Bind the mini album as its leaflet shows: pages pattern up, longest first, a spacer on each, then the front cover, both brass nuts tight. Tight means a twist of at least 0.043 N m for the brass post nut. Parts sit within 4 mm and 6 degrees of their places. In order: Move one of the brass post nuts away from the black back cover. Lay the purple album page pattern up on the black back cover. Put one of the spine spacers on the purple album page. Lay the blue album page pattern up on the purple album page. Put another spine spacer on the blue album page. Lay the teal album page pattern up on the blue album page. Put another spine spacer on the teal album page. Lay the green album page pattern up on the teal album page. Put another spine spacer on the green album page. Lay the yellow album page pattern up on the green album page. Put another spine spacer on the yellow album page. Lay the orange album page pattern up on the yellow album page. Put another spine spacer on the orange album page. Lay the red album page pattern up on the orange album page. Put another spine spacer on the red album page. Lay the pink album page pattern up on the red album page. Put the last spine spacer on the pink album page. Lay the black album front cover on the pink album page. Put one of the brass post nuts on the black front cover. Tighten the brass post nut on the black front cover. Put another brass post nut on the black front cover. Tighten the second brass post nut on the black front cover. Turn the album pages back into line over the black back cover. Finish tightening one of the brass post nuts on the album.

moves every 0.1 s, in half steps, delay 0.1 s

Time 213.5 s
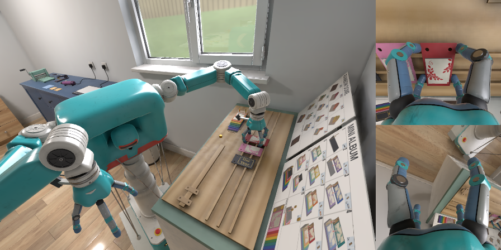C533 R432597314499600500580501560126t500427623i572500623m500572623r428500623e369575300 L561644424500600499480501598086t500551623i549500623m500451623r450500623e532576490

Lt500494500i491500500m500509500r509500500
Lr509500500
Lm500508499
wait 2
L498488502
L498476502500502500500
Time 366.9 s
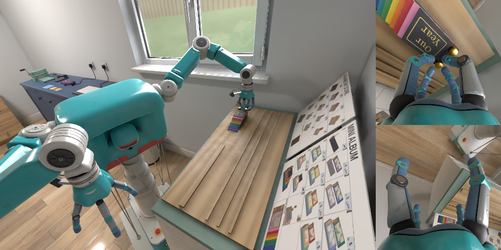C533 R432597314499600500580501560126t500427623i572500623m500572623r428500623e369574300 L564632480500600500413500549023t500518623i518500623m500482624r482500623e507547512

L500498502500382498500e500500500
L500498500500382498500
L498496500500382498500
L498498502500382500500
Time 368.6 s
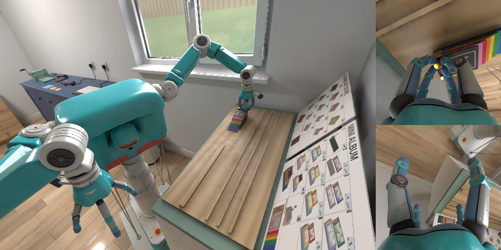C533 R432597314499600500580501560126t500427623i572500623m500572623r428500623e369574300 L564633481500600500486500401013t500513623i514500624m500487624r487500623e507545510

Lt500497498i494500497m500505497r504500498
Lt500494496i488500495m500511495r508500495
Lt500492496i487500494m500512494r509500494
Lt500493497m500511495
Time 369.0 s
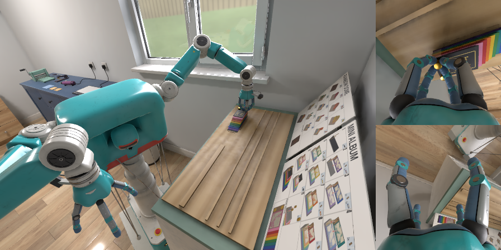C533 R432597314499600500580501560126t500427623i572500623m500572623r428500623e369574300 L564633481500600500486500401011t500512623i513500623m500488623r489500623e507545510

L498498500500508500500i489500495
L498498500500548500500
L498498502500592500500
L498498502500612502500
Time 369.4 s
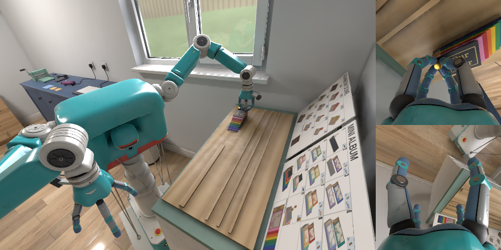C533 R432597314499600500580501560126t500427623i572500623m500572623r428500623e369574300 L564633481500600500463501407011t500512623i513500623m500488623r489500623e507545510

L498498502500618502500
L498498500500618502500t500493496i487500494m501512494r510500495
L498498500500620502500t500492496i486500493m501514493
L496500497500618502500t500490495i482500491m500516491r512500493
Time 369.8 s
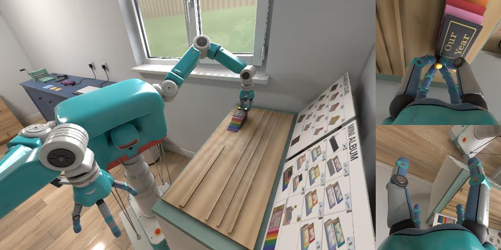C533 R433597314499600500580501560126t500427623i572500623m500572623r428500623e369574300 L565633481501600500405501468012t500513623i516500625m500487624r490500622e507546511

L492500499500620502500
L490502500499620504500m500508496
L487508504501620504500t500484493i485501492m500501500
L490512511504622503500i487500492m500504498e501514508
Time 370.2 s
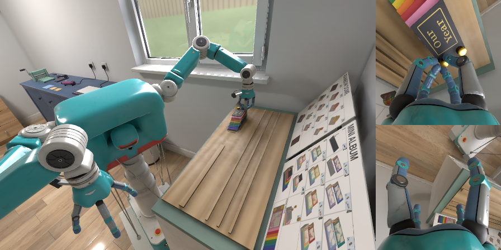C533 R432597313499600501580501560126t500427623i572500623m500572623r428500623e369574300 L565631479501600498414502551010t500522626i509500623m500498618r491500621e507547512

L496514514502620502500
L496512514502618502500
L496508512502620500500
L501506508500620500500
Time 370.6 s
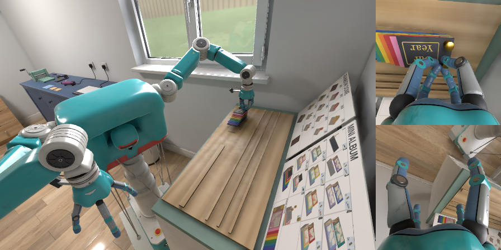C533 R432597314499600500580501560126t500427623i572500623m500572623r428500623e369575300 L563633480500600499485501599003t500516624i508500621m500499618r486500624e507549513

L505506505500620500500
L505506505502618500500
L504508503500618500500
L506508503500618500500
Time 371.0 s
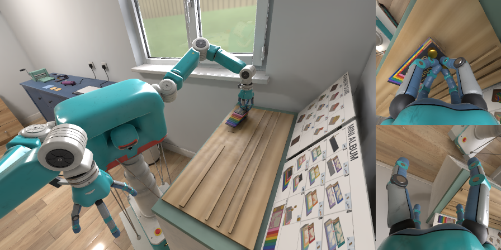C533 R432597314499600500580501560126t500427623i572500623m500572623r428500623e369575300 L563632480499600500566501575001t500513624i508500621m500500617r485500624e507549514

L506508503500620500500
L506508503500620500500
L504508503498610500500
L500506500498570500500
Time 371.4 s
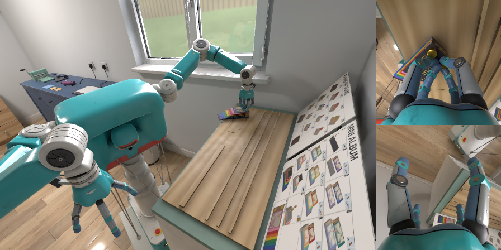C533 R432597314499600500580501560126t500427623i572500623m500572623r428500623e369575300 L564633481500600501600500498000t500513623i509500622m500500618r485500624e507550514

hold
L498504498500506502500
hold
hold
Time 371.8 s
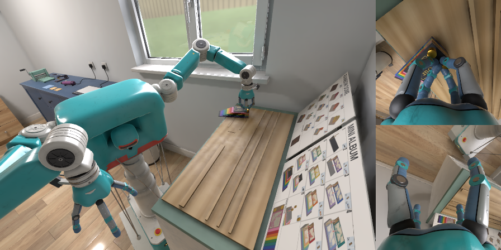C533 R432597314499600500580501560126t500427623i572500623m500572623r428500623e369575300 L564633481500600501597500477000t500513623i509500622m500500618r485500624e507550514

Lt500492496i491500495m500502499r513500494
L498502498t500497499i497500499m500501500r504500499
L498500498t500501500i501500500m500499500r499500500
Lt500502500i502500500m500498500r498500500
L498498498t500503499i503500499m500496500r497500499
Lt500504500i504500500m500495501r497500500
L500494500t500505499i507500500m500487503r496500499
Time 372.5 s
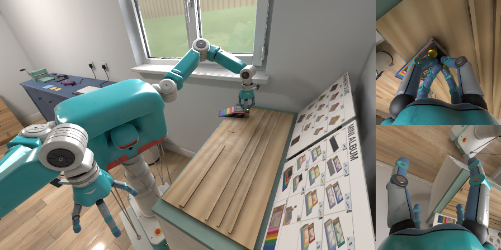C533 R432597314499600500580501560126t500427623i572500623m500572623r428500623e369575300 L564633481500600501597500477005t500516624i511500622m500498618r482500624e507550514

L500488500t500505500i507500501m500487504r496500499
L500482500m500488504
L500476502t500499500r499500500e493502507
L500474502m500495502r502500500
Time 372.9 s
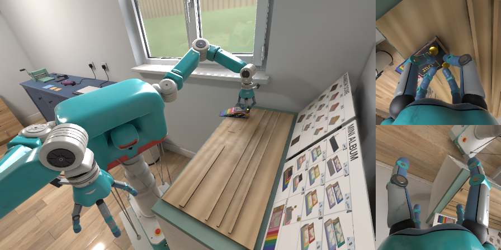C533 R432597314499600500580501560126t500427623i572500623m500572623r428500623e369574300 L564631481500600501597500477023t500522623i518500623m500485621r478500623e506550515

L500476502
L500484500
Li501500500
hold
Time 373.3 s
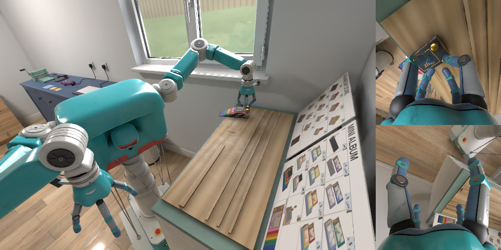C533 R432597314499600500580501560126t500427623i572500623m500572623r428500623e369575300 L564626481500600501597500477026t500520623i519500623m500481623r480500623e505550516

hold
L497498504498496500500t500509500i509500500m500491500r492500500
L495498503498490500500t500517500i517500500m500483500r483500500
L495498505500486500500t500523500i524500500m500476500r476500500
L495498505500486498500t500525500i527500500m500473500r473500500
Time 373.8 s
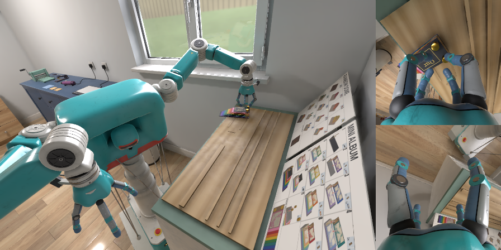C533 R432597314499600500580501560126t500427623i572500623m500572623r428500623e369575300 L564626481500600500598500480041t500528623i527500623m500474623r474500623e504550516

L493498505500486498500t500526500i528500500m500472500r472500500
L493498505500486500500t500519500i521500500m500479500r479500500
L493498505500486500500m500488499r488500499
L495498505500486500500
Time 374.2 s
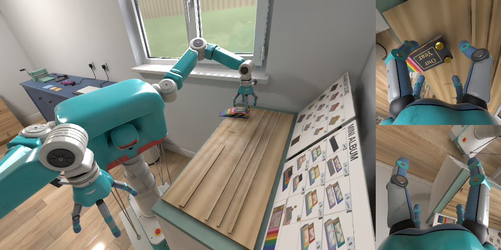C533 R432597314499600500580501560126t500427623i572500623m500572623r428500623e369575300 L563626482500600500600500491103t500559624i558500624m500442624r442500624e503549516

L495498505500486500500
L495498503500484500500
L493498503500484500500
L493496505500486500500
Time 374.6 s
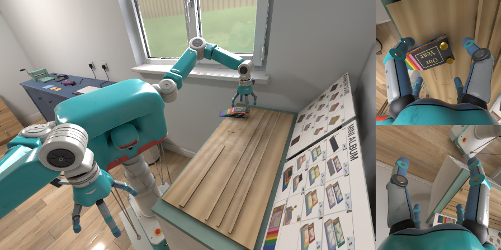C533 R432597314499600500580501560126t500427623i572500623m500572623r428500623e369575300 L562627483500600500600500502111t500562624i563500624m500438623r438500623e502549517

L493496505500486500500
L493498505500486500500
L495498505500486500500
L495498505500486500500
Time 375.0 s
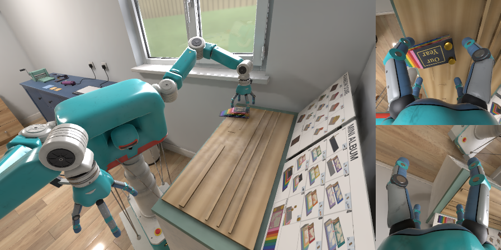C533 R432597314499600500580501560126t500427623i572500623m500572623r428500623e369575300 L560626483500600500599500513111t500562624i563500624m500438623r438500623e501548517

L493498505500486500500
L493498503500486500500
L495498503500484500500
L495498505500484500500
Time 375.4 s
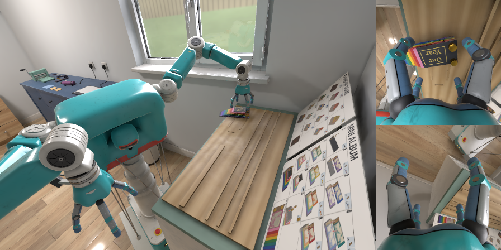C533 R432597314499600500580501560126t500427623i572500623m500572623r428500623e369575300 L559626484500600500597500523111t500562624i563500624m500438623r438500623e500547518

L493498505500486500500
L493496505500486500500
L493496505500486500500
L495498505500486500500
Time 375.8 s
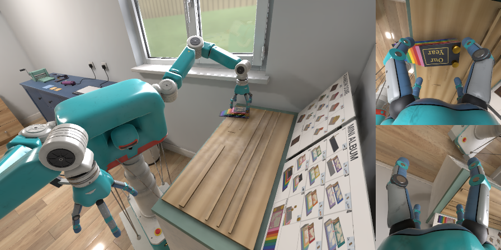C533 R432597314499600500580501560126t500427623i572500623m500572623r428500623e369575300 L558626485500600500594500534111t500562624i563500624m500438623r438500623e499546518

L495498503500486500500
L493498503500484500500
L493498503500486498500
L495498505500490498500
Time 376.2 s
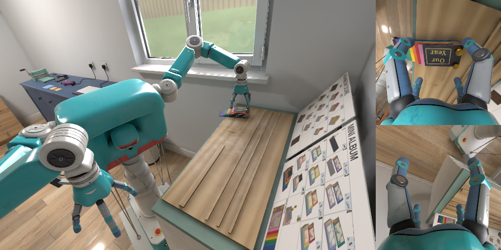C533 R432597314499600500580501560126t500427623i572500623m500572623r428500623e369575300 L557626486500600500590500544111t500562624i563500624m500438623r438500623e498546518

hold
hold
hold
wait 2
L500504498500504502500t500498500i499500500m500502501r503500501
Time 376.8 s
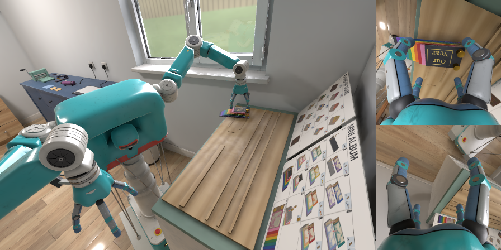C533 R432597314499600500580501560126t500427623i572500623m500572623r428500623e369575300 L557627486501600500588499548111t500562624i563500624m500438623r438500623e497545518

L500514498498508502500t500493500i492500501m500509501r509500501
L500522498498510500500t500498500i499500500m500502500r502500500
L498526498500510500500t500495501i493500501m500508501r508500501
L498532498t500503499i502500499m500498499r498500499
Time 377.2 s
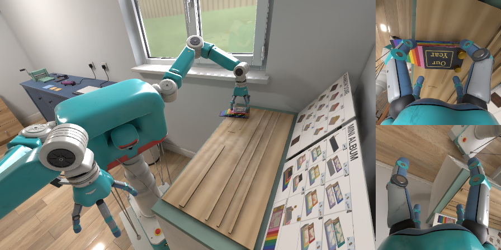C533 R432597314499600500580501560126t500427623i572500623m500572623r428500623e369575300 L557630486500600499590500543103t500558624i559500624m500442624r443500624e499546518

L500536500t500498500i495500500m500505500r505500500
L500534502t500502499i502500499m500496499r496500499
L497532504
L498528502
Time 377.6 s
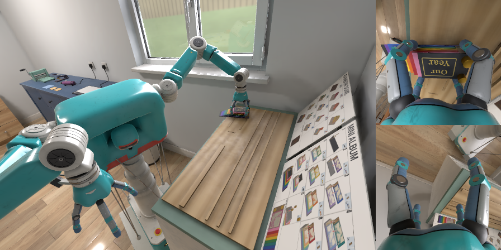C533 R432597314499600500580501560126t500427623i572500623m500572623r428500623e369575300 L557638485500600500591500542101t500558623i557500624m500443624r444500623e502548516

L500522500
L500510500i501500500
hold
hold
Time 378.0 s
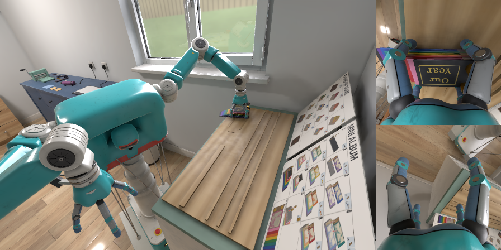C533 R432597314499600500580501560126t500427623i572500623m500572623r428500623e369575300 L557642485500600500591500542105t500559623i559500623m500441623r441500623e504549515

hold
Lt500495500i496500500m500504500r505500500
Lt500487500i488500500m500512500r512500500
Lm500512500r512500500
Li489500500m500512500r512500500
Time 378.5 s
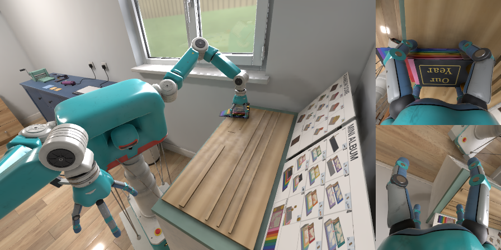C533 R432597314499600500580501560126t500427623i572500623m500572623r428500623e369575300 L557642485500600500591500542096t500554623i555500623m500445623r446500623e504549516

Lt500508500i495500500m500505500r505500500
Lt500507500i499500500m500501500r502500500
Lt500499501i492500500m500507500r507500500
Lt500491500i484500498m500515498r514500498
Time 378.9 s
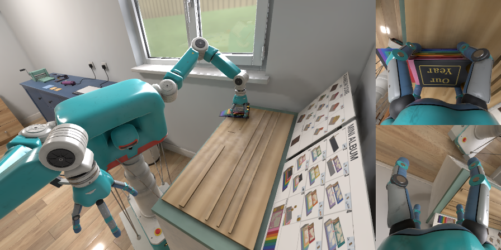C533 R432597314499600500580501560126t500427623i572500623m500572623r428500623e369575300 L557642485500600500591500542089t500554623i549500623m500452623r453500623e504549516

Lt500488500i480500498m500519498r518500498
hold
Lm500517498
Li482500498
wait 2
L500494502
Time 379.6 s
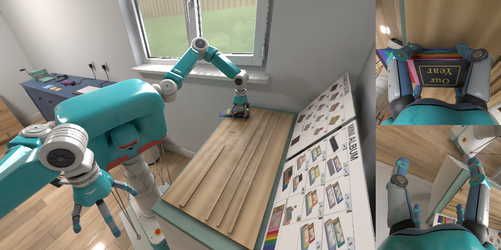C533 R432597314499600500580501560126t500427623i572500623m500572623r428500623e369575300 L557642485500600500591500542082t500550624i548500623m500455623r457500623e504549515

L500492502
L500490500500496500500
L498492498500490500500
L499494494500482500500
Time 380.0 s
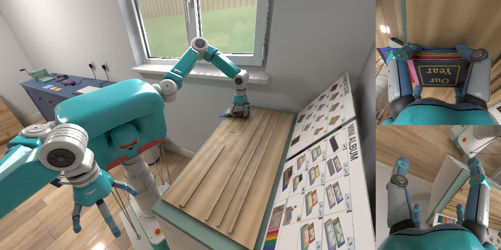C533 R432597314499600500580501560126t500427623i572500623m500572623r428500623e369575300 L557641485500600500590500544082t500550624i548500623m500455623r457500623e504548516

L499496492500474498500
L497496491500468498500
L497496491500466500500
L498494490500466500500
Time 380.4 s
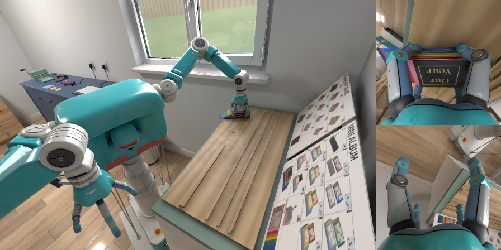C533 R432597314499600500580501560126t500427623i572500623m500572623r428500623e369575300 L556641484500600500579500561082t500550624i548500623m500455623r457500623e504548515

L498494490500466500500
L497496491500466500500
L497496491500466500500e504506501
L498496490500466500500
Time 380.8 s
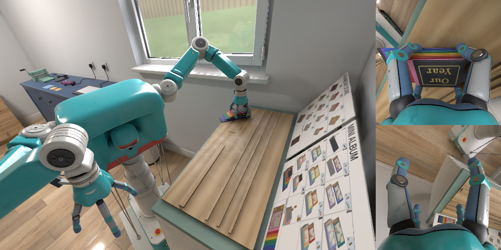C533 R432597314499600500580501560126t500427623i572500623m500572623r428500623e369575300 L556641481500600500561500579082t500550624i548500623m500455623r457500623e505548514

L498496490500466500500
L498498490500466500500i482499498m501516498r514499498
L498496490500466500500i482499498m501517498r514499498
L498496490500466498500i482499498m501517498r514499498
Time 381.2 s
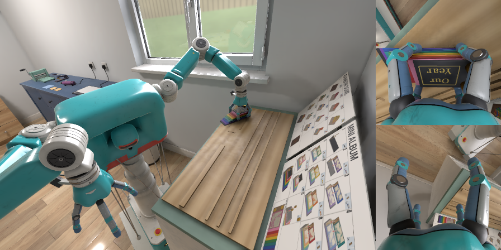C533 R432597314499600500580501560126t500427623i572500623m500572623r428500623e369575300 L556641479500600500539500592082t500550624i548500623m500455623r457500623e506549514

L497496491500466498500i482499498m502517498r514499498
L497496491500466500500i482499498m502516498r515499498
L498496490500466500500i482499498m502516498r514499498
L498496490500466500500i482499498m502516498r514499498
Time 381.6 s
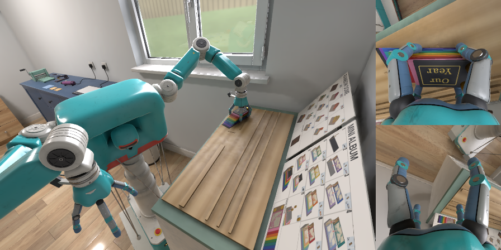C533 R432597314499600500580501560126t500427623i572500623m500572623r428500623e369575300 L555641477500600500514500599082t500550624i548500623m500455623r457500623e506548514

L498496490500466500500i482499498m502516498r514499498
L497496491500466500500i482499498m502516498r515499498
L497498491500470498500i482499498m502516498r515499498
L497498493500476498500i482499498m502516498r514499498
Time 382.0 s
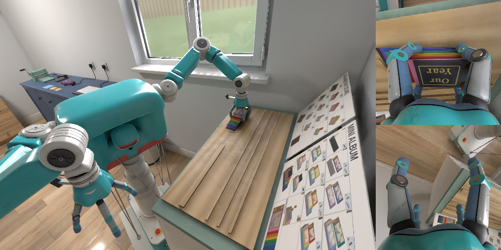C533 R432597314499600500580501560126t500427623i572500623m500572623r428500623e369575300 L555641475500600500489500599082t500550624i548500623m500455623r457500623e507549513

L499496496500484500500i482499498m502516498r514499498
Li482499498m502516498r514499498
Li482499498m502516498r515499498
Li482499498m502516498r515499498
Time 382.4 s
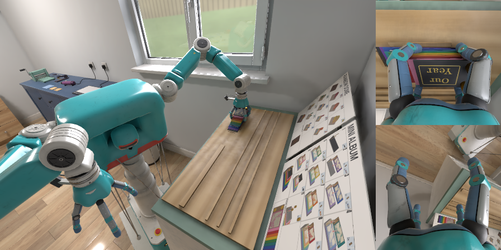C533 R432597314499600500580501560126t500427623i572500623m500572623r428500623e369575300 L555641474500600500479500598082t500550624i548500623m500455623r457500623e507549512

Li482499498m502516498r514499498
Li482499498m502516498r514499498
Li482499498m503516498r514499498
Li482499498m503516498r515499498
Li482499498m503516498r515499498
Li482499498m503516498r514499498
Li482499498m503517498r514499498
Li482499498m503517498r514499498
L498498500i482499498m503516498r514499498
L496500499i482499498m503516498r514499498
L496502499i482499498m503516498r514499498
L498504500i482499498m503516498r514499498
L498506500i482499498m503516498r514499498
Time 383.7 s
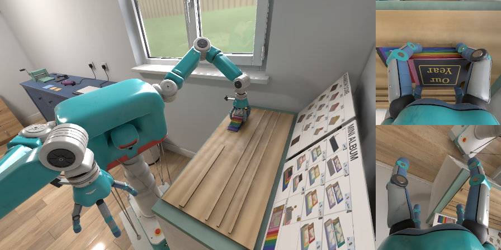C533 R432597314499600500580501560126t500427623i572500623m500572623r428500623e369575300 L555642473500600500479500598082t500550624i548500623m500455623r456500623e508549512

L498506502i482499498m503516498r514499498
Li482499498m503516498r514499498
Li482499498m503516498r514499498
Li482498498m503516498r514498498
Li482498498m503516498r514498498
Li482498498m503516498r514498498
Lt500493500i482498498m503516498r514498498
Li482498498m503516498r514498498
Li482498498m503516498r514498498
Li482498498m503516498r514498498
L498500502i482498498m503516498r514498498
L498498502i482498498m503516498r514498498
L498498500i482498498m503516498r514498498
Li482498498m503516498r514498498
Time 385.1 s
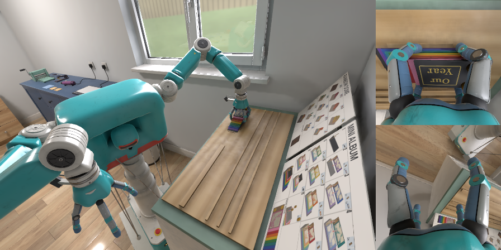C533 R432597314499600500580501560126t500427623i572500623m500572623r428500623e369575300 L554642473500600500479500598082t500550624i548500623m500455623r456500623e508549512

L496498499i482498498m503516498r514498498
Li482498498m503516498r514498498
L498500500500498500500i482498498m503516498r514498498
L498500500i482498498m503516498r514498498
Li482498498m503516498r514498498
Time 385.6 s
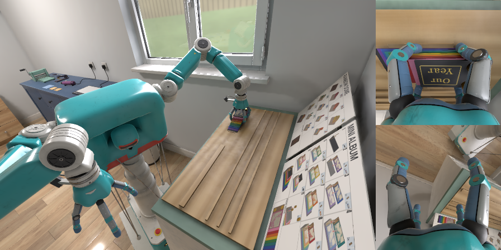C533 R432597314499600500580501560126t500427623i572500623m500572623r428500623e369575300 L554643473500600500479500598082t500550624i548500623m500455623r456500623e508549512

Li482498498m504516498r514498498
Li482498498m504516498r514498498
Li482498498m504516498r514498498
Li482498498m504516498r514498498
Li482498498m504516498r514498498
Li482498498m504516498r514498498
Li482498498m504516498r514498498
Li482498498m504516498r514498498
L498498502i482498498m504516498r514498498
Li482498498m504516498r514498498
L498500502i482498498m504516498r514498498
Li482498498m504516498r514498498
Li482498498m504516498r513498498
L498500502i482498498m504516498r513498498
Li482498498m504516498r514498498
Li482498498m504516498r514498498
L498502502t500495500i486498499m503512499r510498499
Lt500498500i495499500m501504500r504499500
Lt500501500i501500500m500499500r499500500
Lt500502500i502500500m500498500r498500500
Lt500503500i503500500m500497500r497500500
Lt500504500i504500500m500497500r496500500
Lt500506500i507500500m500491500r489500500
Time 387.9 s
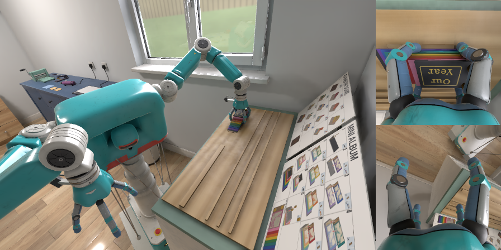C533 R432597314499600500580501560126t500427623i572500623m500572623r428500623e369575300 L554643473500600500479500598088t500552623i550500623m500452623r453500623e508549512

Lt500502500r489500500
Li503500500m500495500
Lm500499500r498500500
Li499500500r501500500
